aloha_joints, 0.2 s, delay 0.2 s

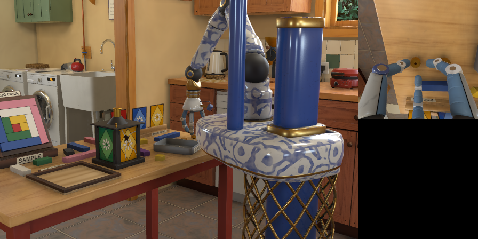R joints 21 42 25 117 -42 26 -46, 477 -1 40, 5 -2 -100, 11 99 -1, 40, tips 0 -28 147, 24 14 147, -24 14 147. Torso joints 573. Base. Camera -1143 913 441, 87 -46 -19, -46 -89 0
[0.360, 0.732, 0.441, 2.050, -0.740, 0.462, -0.811, 0.28, 0.000, -0.028, 0.147, 0.024, 0.014, 0.147, -0.024, 0.014, 0.147, 0.573, 0.000, 0.000, 0.000]

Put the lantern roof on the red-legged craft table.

[0.332, 0.567, 0.641, 2.150, -0.667, 0.585, -0.934, 0.29, 0.000, -0.029, 0.147, 0.025, 0.014, 0.147, -0.025, 0.014, 0.147, 0.573, 0.000, 0.000, 0.000]
